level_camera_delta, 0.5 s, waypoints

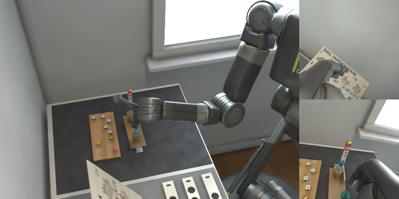R -53 972 865, -30 95 7, 22 0 97, 17, tips 18 25 115, 15 71 121, 7 44 67, -10 42 59, -22 40 54. L 226 702 391, -64 17 75, 76 -1 65, 96, tips 15 12 123, 21 -106 124, 4 -106 125, -13 -107 122, -28 -104 102. Base. Camera 1088, 0 71 71, 100 0 0

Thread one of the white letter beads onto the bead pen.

R500500500500500500554t498463507i500534503m500500507r500497505l501498505 L500500500 B500500500
